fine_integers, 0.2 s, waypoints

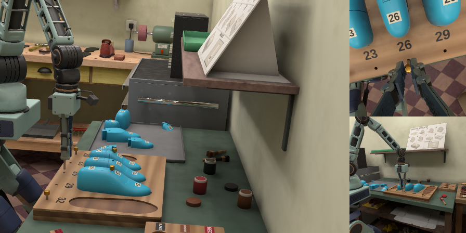R 303 -273 101, 1 0 -100, 0 -100 0, 12. Base. Camera 593 -1533 573, 2 97 -26, 100 0 8
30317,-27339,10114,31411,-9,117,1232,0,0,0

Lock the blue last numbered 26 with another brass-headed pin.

31818,-27434,13575,31424,-14,92,0,-16,3,-1
